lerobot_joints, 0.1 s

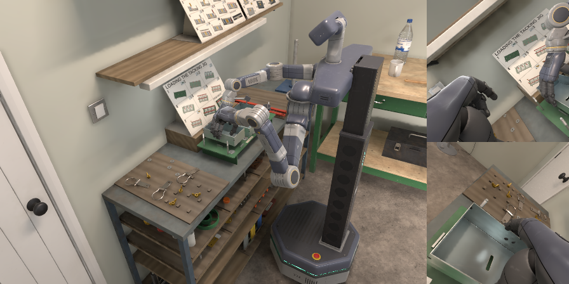R joints -14 85 -82 54 97 -59 -26, 457 244 133, 0 0 -100, 1 100 0, 96, tips 16 -9 123, 21 108 122, 4 104 126, -12 104 122, -28 106 101. L joints 98 55 -23 112 97 -98 -18, 329 430 311, 46 -13 -88, -85 23 -48, 51, tips 15 -2 124, 14 -92 125, 6 -44 74, -10 -40 66, -21 -39 59. Torso joints 576. Base. Camera -330 1395 1038, 50 -66 -57, -83 -56 -7
{"right_j1.pos": -14.0, "right_j2.pos": 85.2, "right_j3.pos": -82.0, "right_j4.pos": 54.5, "right_j5.pos": 96.6, "right_j6.pos": -59.3, "right_j7.pos": -25.6, "right_grip.pos": 100, "right_thumb_x.pos": 16.1, "right_thumb_y.pos": -9.4, "right_thumb_z.pos": 123.2, "right_index_x.pos": 21.0, "right_index_y.pos": 108.2, "right_index_z.pos": 121.7, "right_middle_x.pos": 3.9, "right_middle_y.pos": 104.1, "right_middle_z.pos": 125.6, "right_ring_x.pos": -12.1, "right_ring_y.pos": 104.3, "right_ring_z.pos": 121.8, "right_little_x.pos": -27.6, "right_little_y.pos": 105.6, "right_little_z.pos": 101.2, "left_j1.pos": 97.9, "left_j2.pos": 55.1, "left_j3.pos": -22.6, "left_j4.pos": 111.7, "left_j5.pos": 96.8, "left_j6.pos": -98.1, "left_j7.pos": -18.4, "left_grip.pos": 53, "left_thumb_x.pos": 14.8, "left_thumb_y.pos": -1.6, "left_thumb_z.pos": 124.2, "left_index_x.pos": 14.4, "left_index_y.pos": -92.0, "left_index_z.pos": 125.3, "left_middle_x.pos": 6.3, "left_middle_y.pos": -43.5, "left_middle_z.pos": 73.9, "left_ring_x.pos": -9.6, "left_ring_y.pos": -40.0, "left_ring_z.pos": 66.3, "left_little_x.pos": -21.5, "left_little_y.pos": -38.8, "left_little_z.pos": 59.4, "t1.pos": 576.1, "forward.pos": 0.0, "left.pos": 0.0, "turn_left.pos": 0.0}

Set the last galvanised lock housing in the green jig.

{"right_j1.pos": -13.9, "right_j2.pos": 85.0, "right_j3.pos": -82.0, "right_j4.pos": 54.5, "right_j5.pos": 96.6, "right_j6.pos": -59.3, "right_j7.pos": -25.9, "right_grip.pos": 89, "right_thumb_x.pos": 12.0, "right_thumb_y.pos": 15.7, "right_thumb_z.pos": 125.2, "right_index_x.pos": 21.0, "right_index_y.pos": 87.3, "right_index_z.pos": 127.4, "right_middle_x.pos": 4.1, "right_middle_y.pos": 86.3, "right_middle_z.pos": 126.4, "right_ring_x.pos": -12.0, "right_ring_y.pos": 94.6, "right_ring_z.pos": 123.0, "right_little_x.pos": -27.6, "right_little_y.pos": 102.9, "right_little_z.pos": 102.8, "left_j1.pos": 97.9, "left_j2.pos": 55.1, "left_j3.pos": -22.5, "left_j4.pos": 111.7, "left_j5.pos": 96.8, "left_j6.pos": -98.1, "left_j7.pos": -18.4, "left_grip.pos": 53, "left_thumb_x.pos": 14.8, "left_thumb_y.pos": -1.5, "left_thumb_z.pos": 124.2, "left_index_x.pos": 14.4, "left_index_y.pos": -91.9, "left_index_z.pos": 125.3, "left_middle_x.pos": 6.3, "left_middle_y.pos": -43.5, "left_middle_z.pos": 73.8, "left_ring_x.pos": -9.7, "left_ring_y.pos": -40.2, "left_ring_z.pos": 65.6, "left_little_x.pos": -21.2, "left_little_y.pos": -39.3, "left_little_z.pos": 59.1, "t1.pos": 576.2, "forward.pos": 0.0, "left.pos": 0.0, "turn_left.pos": 0.0}
